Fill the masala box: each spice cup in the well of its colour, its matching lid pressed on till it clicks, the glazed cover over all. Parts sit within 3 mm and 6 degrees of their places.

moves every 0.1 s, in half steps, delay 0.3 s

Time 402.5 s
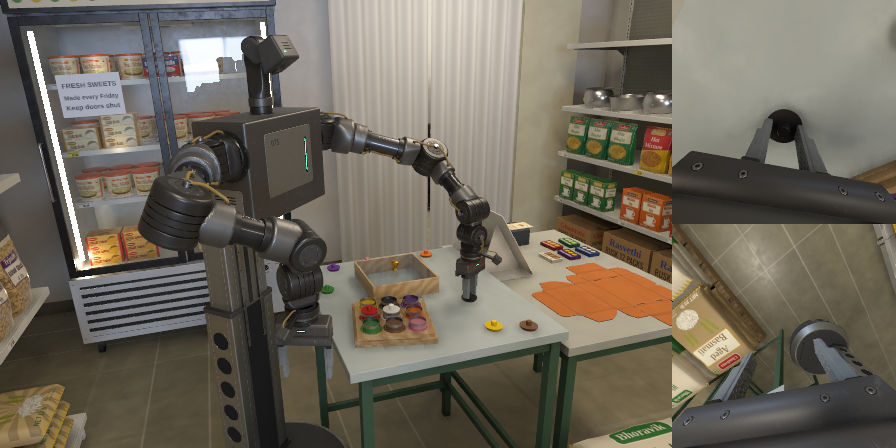C518 R476654469500600500401500513080e431554442 L600692623500600500430500429032e573580659

L500500500500500500468
hold
hold
hold
hold
hold
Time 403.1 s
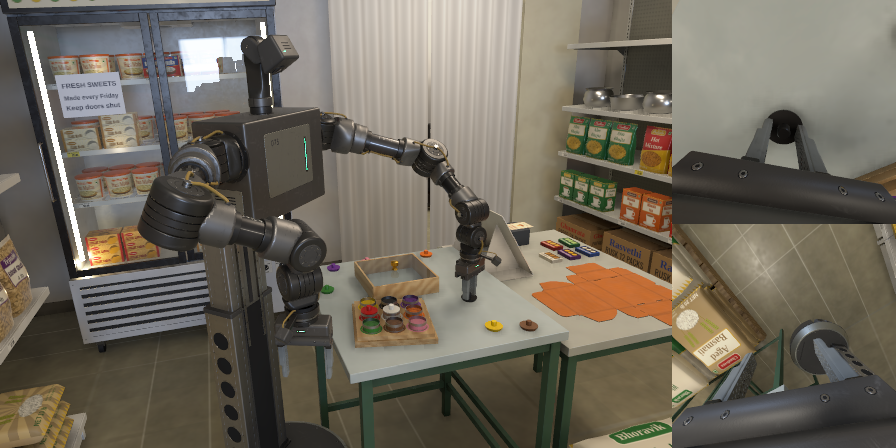C518 R476654469500600500401500513080e431554442 L600692623500600500430500429022e573581659

L496492498e504488500
L488476497
L467462491
L436454484
L414454478
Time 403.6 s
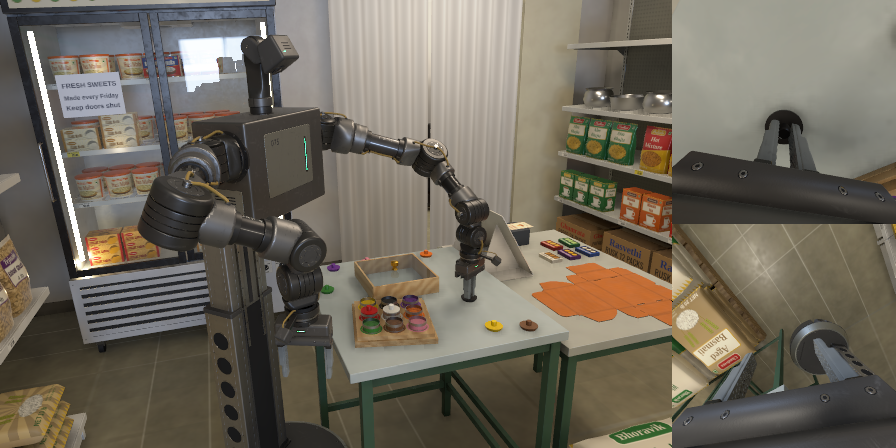C518 R476654470500600500401500513080e431554442 L600691623500600500430500429015e573578660

L405458474
L403462472
L403464472
L401468473
L399472471
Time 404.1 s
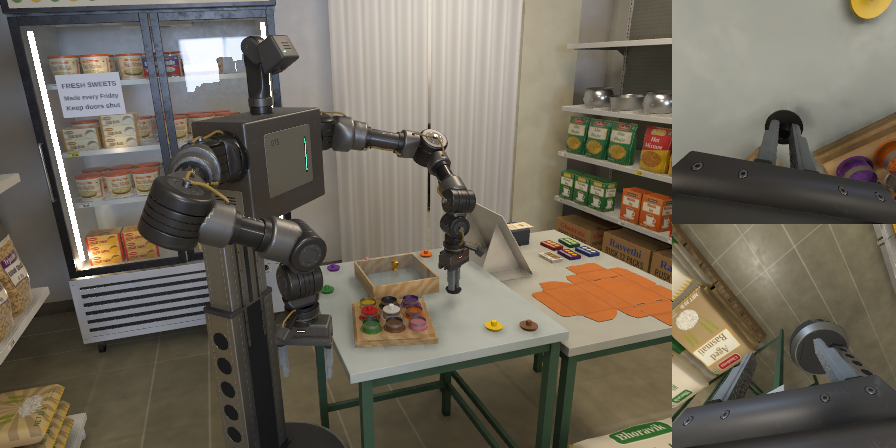C518 R476654470500600500401500513080e431554442 L581680618501600500430500429015e574573666

L397474471
L397478471e505502443
L399482473e502508434
L401486471e499516426
L410496476e495522426
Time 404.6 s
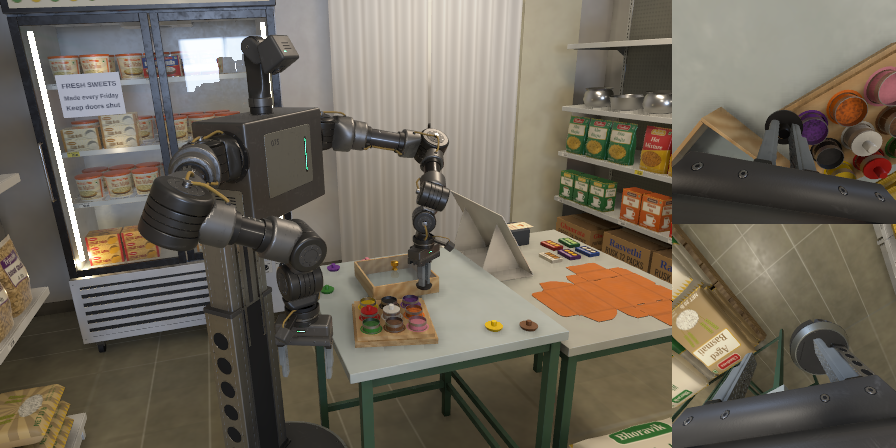C518 R476654470500600500401500513080e431554442 L555672611501600500430500429015e575573658

L430508480e492526436
L455518488
L478524496
L494520501
hold
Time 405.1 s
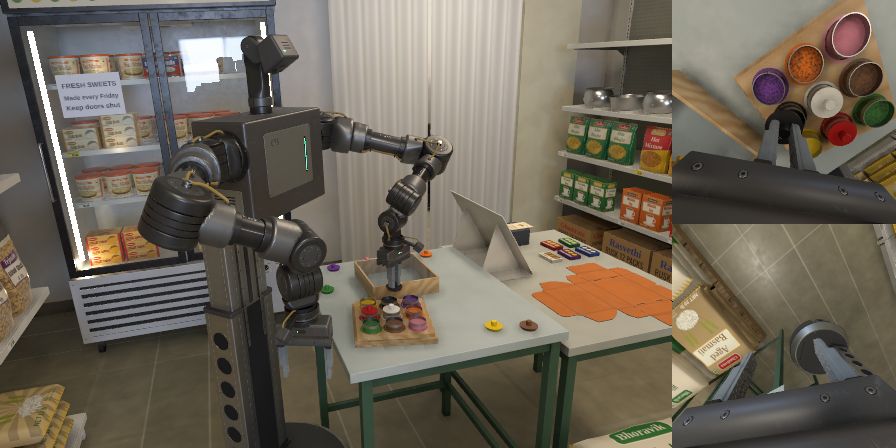C518 R476654469500600500401500513080e431554442 L533671605500600500430500429015e573578642

L500502500
hold
hold
hold
L500514500
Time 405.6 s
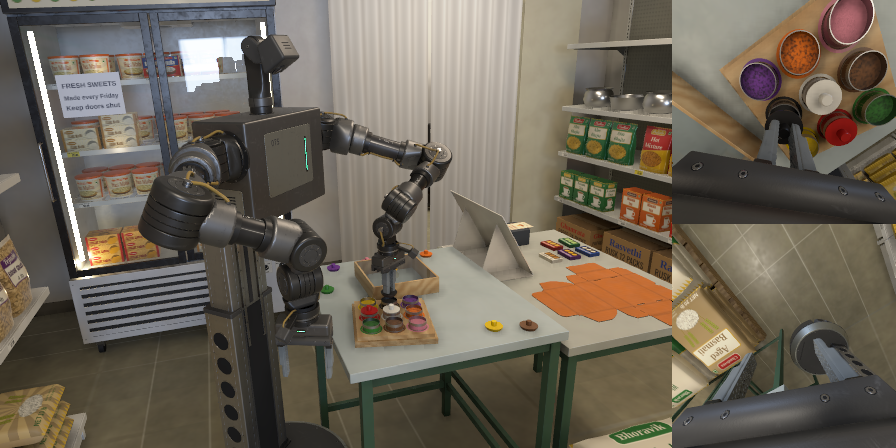C518 R476654470500600500401500513080e431554442 L532675604500600500430500429015e573581642

L500526502
L500530502
L500528502
L500530500
L500530500
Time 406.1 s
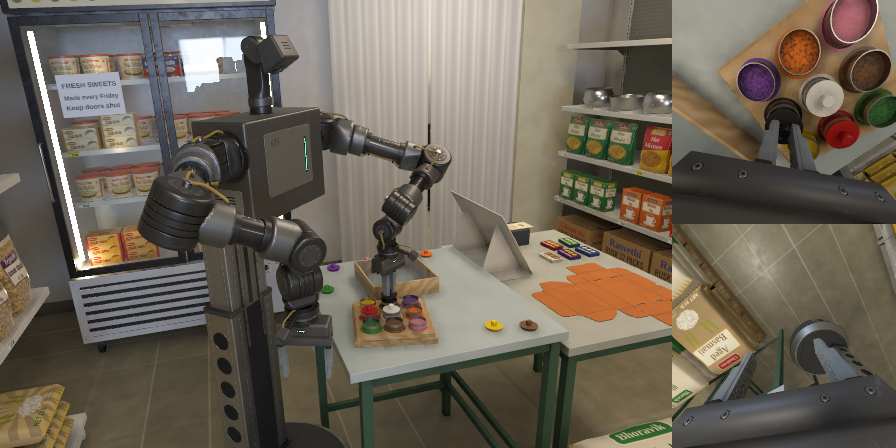C518 R476654469500600500401500513080e431554442 L532678604500600500430500429015e572584643

L500528500
hold
L500514502
L500500502
L498498502
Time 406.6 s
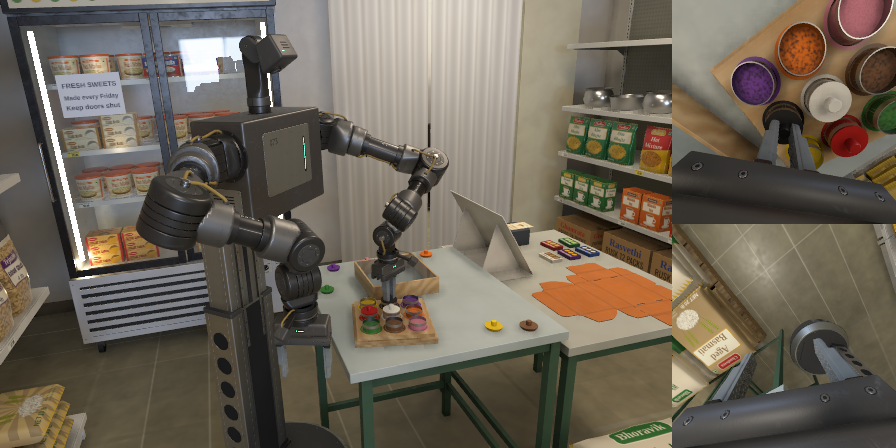C518 R475653470500600500401500513080e431554442 L532681604501600500430501429015e571586644

L498496502
hold
hold
hold
hold
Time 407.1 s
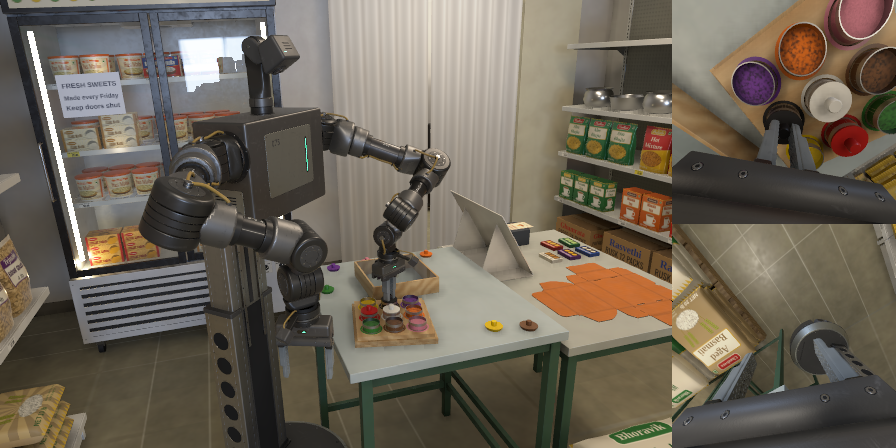C518 R476654469500600500401500513080e431554442 L532681605500600500430500429015e571585644

L500502498
L500504498500500500513
L500502500
hold
hold
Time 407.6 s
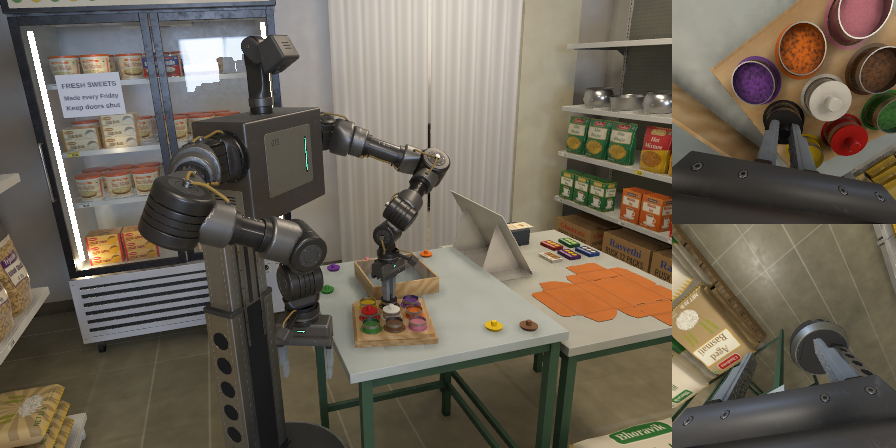C518 R476654469500600500401500513080e431554442 L532681604500600500430500429015e571586643

L502498500
L500482500
L500462500
L500452500
L500456500
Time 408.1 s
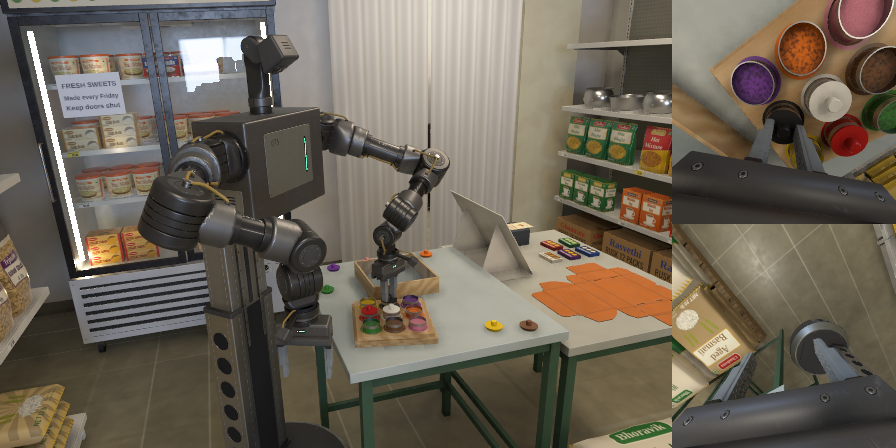C518 R476654469500600500401500513080e431554442 L532680604500600500430500429028e571585643

L500474500
L500490500
hold
hold
hold
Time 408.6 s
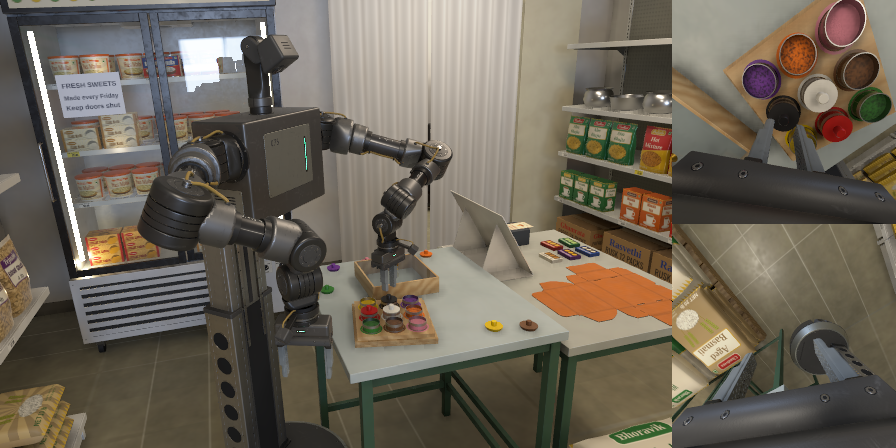C518 R476654469500600500401500513080e431554442 L532671604500600500430500429028e573579642

B500500506
B500500517
B500500530
R504498504 L500502504 B500500541
B500500551
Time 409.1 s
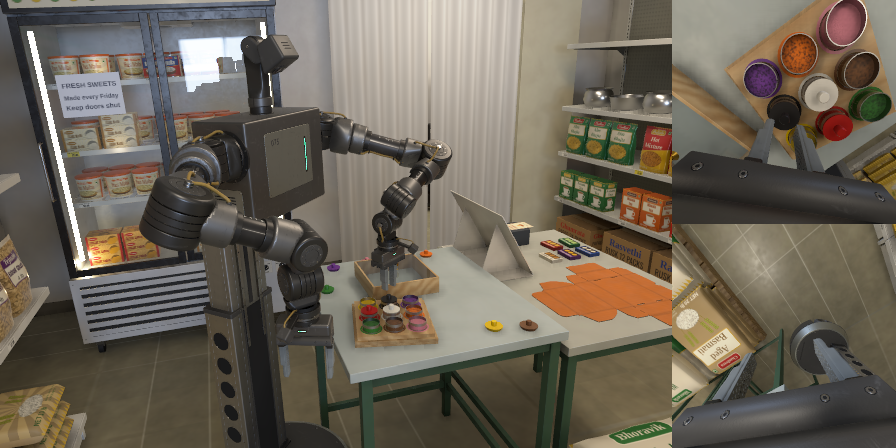C518 R478654470500600500401500511080e434554442 L531671606500600500431500428028e572579645

L500500504500498500500 B500500560
B500500568
R500500500 B500500573
L500500502 B500500575
R500500502 B500500577
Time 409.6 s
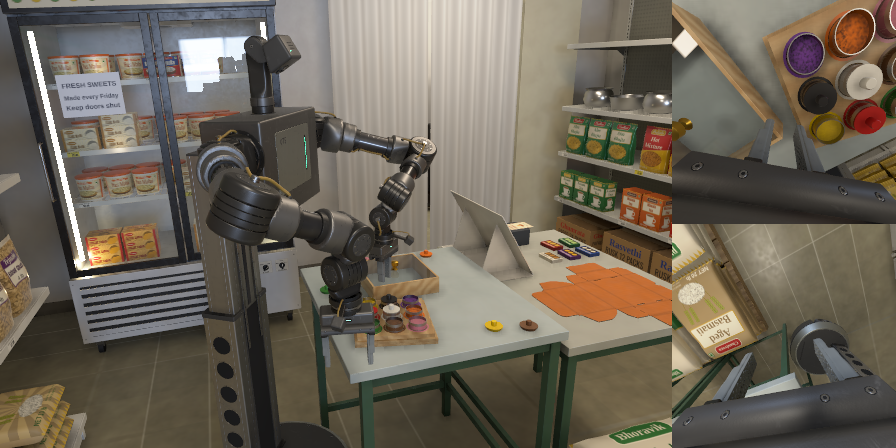C518 R504654482500600500400500491080e466554445 L529671626500600500448500415028e561579671

B500500577
B500500574
B500500570
B500500563
B500500556
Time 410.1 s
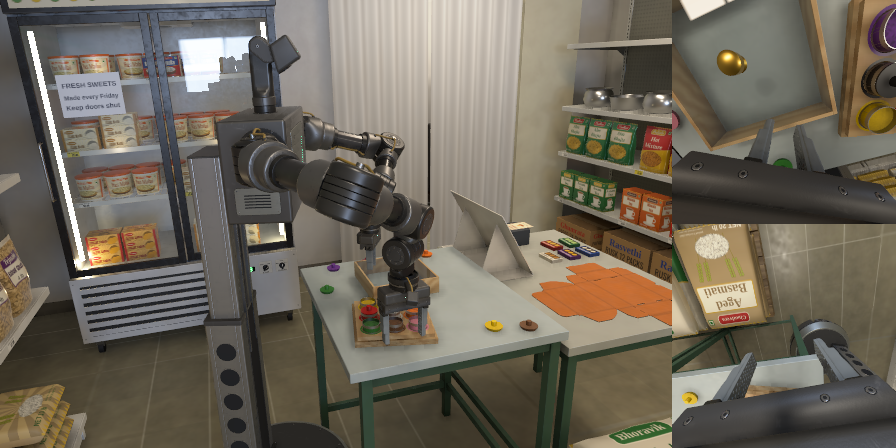C518 R536654507500600500407500463080e510554461 L518671652500600500474500403028e536579704

B500500546
B500500535
B500500524
R498500496 B500500512
R497500494 L502500496
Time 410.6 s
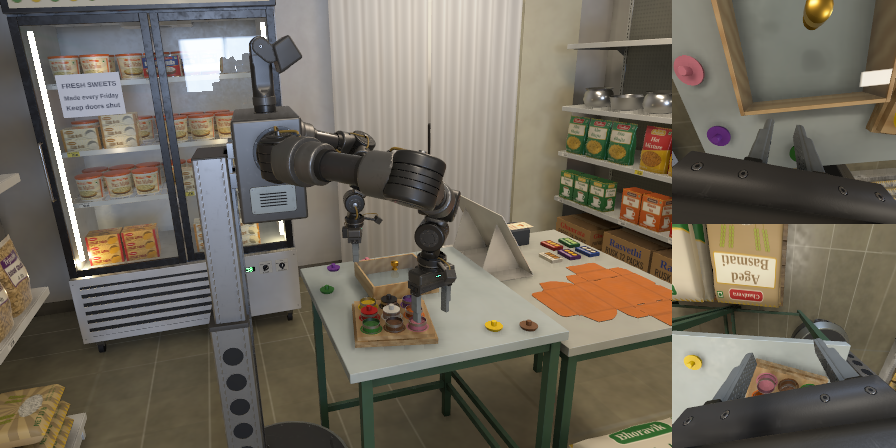C518 R552654528500600500416500446080e536554478 L507671667500600500493500400028e514579722

hold
hold
L500500500500502500500
L498500502
hold
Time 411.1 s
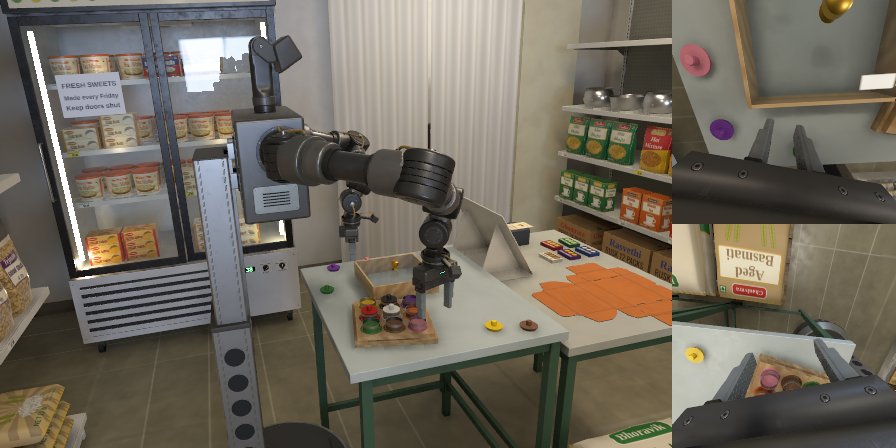C518 R553654530500600500417500444080e538554479 L506671668500600500495500400028e512579723

hold
hold
L485502489
L466506477
L442512463e529516447
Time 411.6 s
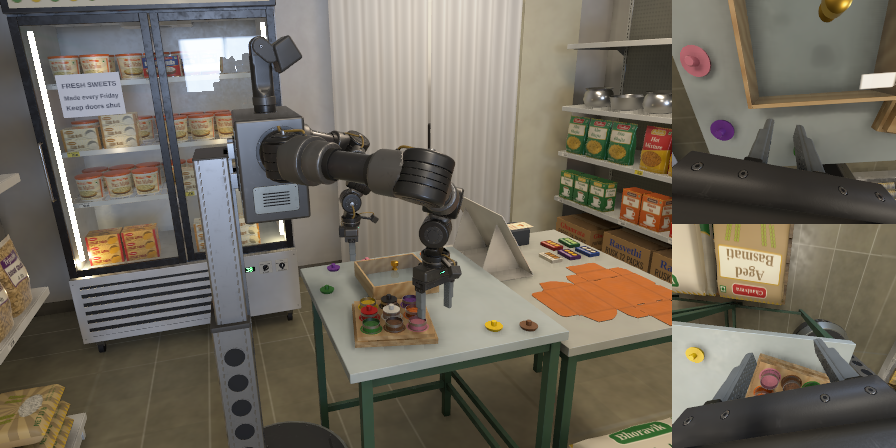C518 R553654530500600500417500444080e538554479 L505671668500600500494500400028e512579723

L427518452500500500504e537526424
L421526445e532546411
L421534447e518564410
L436538458
L453540472
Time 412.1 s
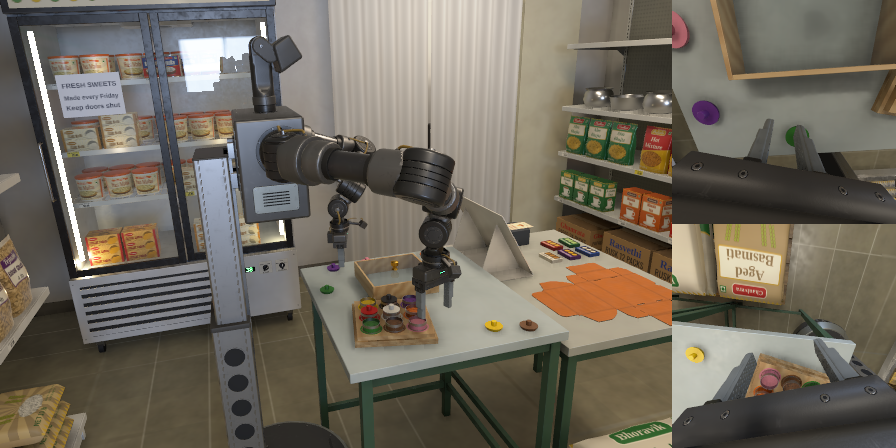C518 R553654530500600500417500444080e538554479 L491675658500600500495500400032e518586709

L475534486
L490528497
hold
L500506500
hold
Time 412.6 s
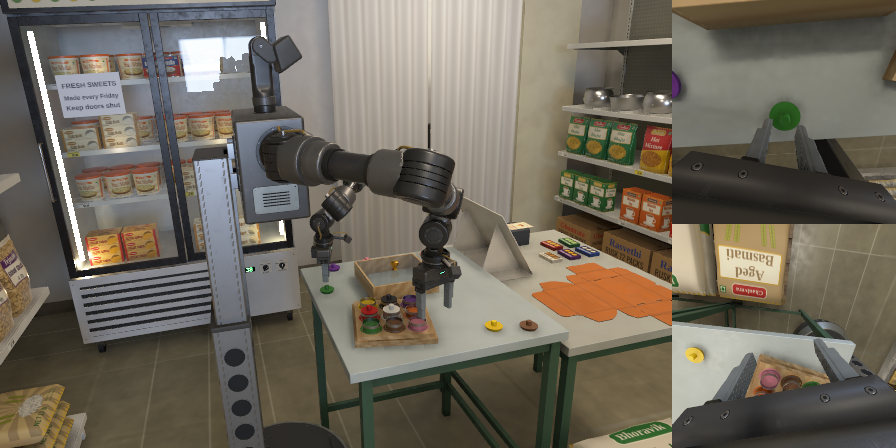C518 R553654530500600500417500444080e538554479 L480684652500600500495500400032e516598698

hold
hold
L502518498
L504538498
L504540500
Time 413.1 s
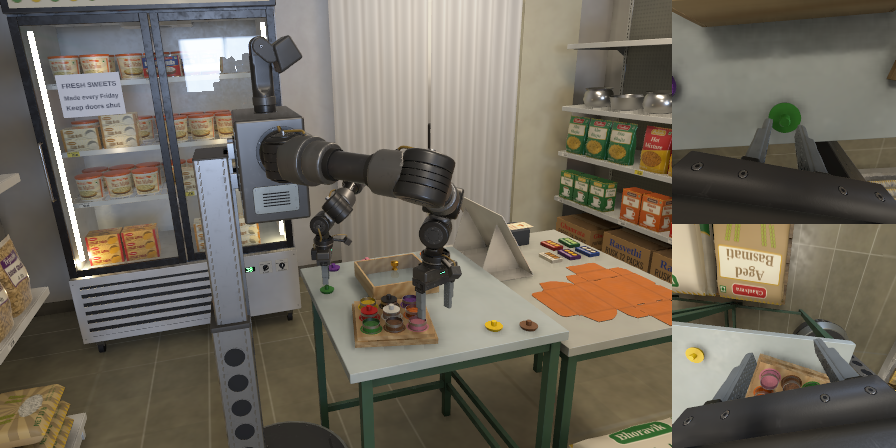C518 R553654530500600500417500444080e538554479 L480685651500600500495500400032e516599699

L502526500
L500512500
hold
hold
L500500500500500500468
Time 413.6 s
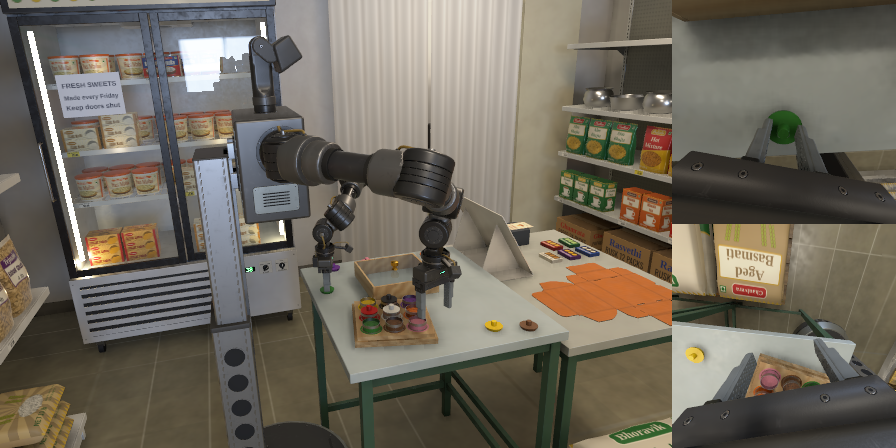C518 R553654530500600500417500444080e538554479 L481692651500600500494500400032e512603702

hold
hold
hold
hold
hold
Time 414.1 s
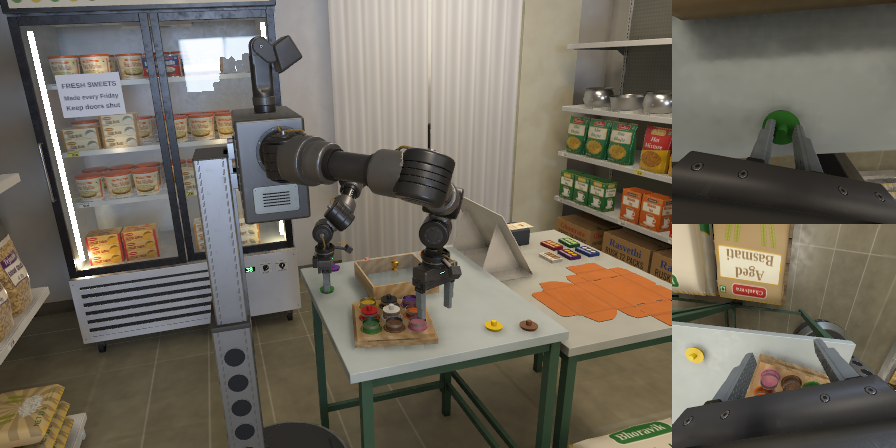C518 R553654530500600500417500444080e538554479 L481692651500600500495500400016e512603702

L500498500
L502484502
L509466507
L526446520
L543434532500500500500
L554430541
L554436543
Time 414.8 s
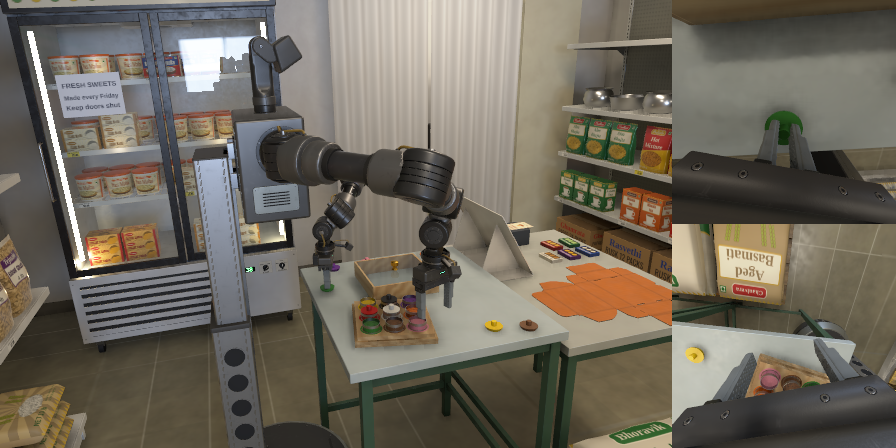C518 R553654530500600500417500444080e538554479 L482687652500600500494500400015e514598703

L543452534
L530468523
L515484511
hold
L500500500
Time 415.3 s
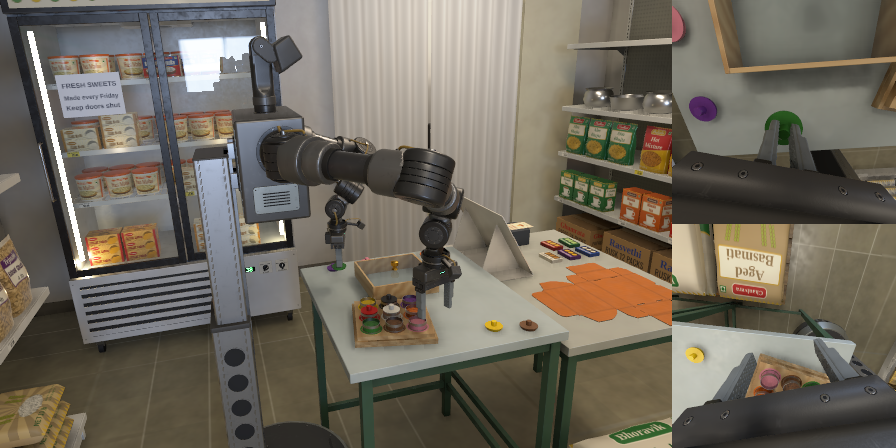C518 R553654530500600500417500444080e538554479 L494672661500600500494500400015e516581715

hold
hold
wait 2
B500500496
B500500488
B500500478
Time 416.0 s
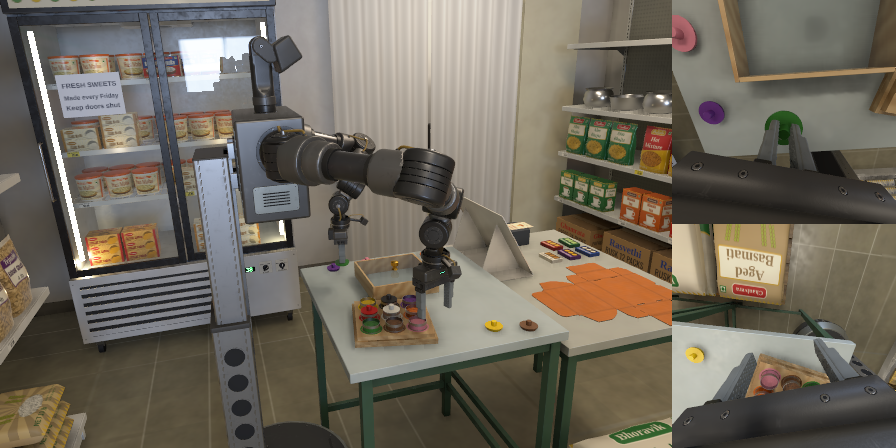C518 R553654530500600500417500444080e538554479 L496671662500600500494500400015e516580715

B500500470
R498500496 B500500462
B500500454
L500500498 B500500446
B500500440
